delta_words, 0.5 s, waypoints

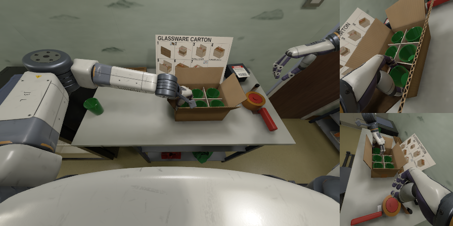R 458 309 378, -12 97 -21, -86 0 51, 10, tips 15 34 124, 21 59 125, 4 59 125, -12 60 122, -28 62 109. L 69 469 349, 0 100 0, -67 0 -74, 67, tips 16 -4 125, 24 -86 125, 7 -85 125, -10 -43 56, -22 -42 51. Base. Head 0 57. Camera 556, 0 84 54, 100 0 0

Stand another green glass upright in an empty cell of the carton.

R left 1 tipaway 0 open 1t500500500i500500500m500500500r500500500l500500500 L up 37 open 8t499505499i500496500m500496500r500500500l500500500 B500500500 E500500
